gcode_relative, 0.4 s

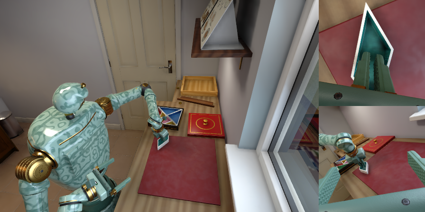R 398 -102 258, 40 91 -7, 89 -41 -20, 110. L 424 335 37, 10 23 -97, 91 -41 0, 9. Base. Camera 778 -472 903, -34 76 -56, 93 36 -7

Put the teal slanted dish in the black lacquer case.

T2 G91 G1 X-0.3 Y-0.1 Z-4.0 A0.1 B0.1 C0.0 S26.5
